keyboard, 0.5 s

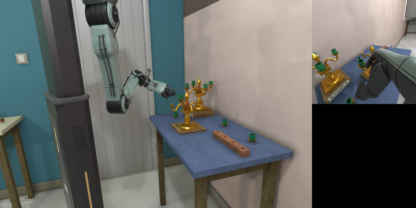R 80 273 1306, 58 68 45, 64 -2 -77, 33, tips 22 20 132, 21 92 133, 8 53 87, -13 49 78. Base. Camera 470, -1 25 97, 100 5 0

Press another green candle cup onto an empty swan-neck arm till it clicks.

> a39 f55 w87 q8 j1 middle 0 0 1 ring 0 -1 1
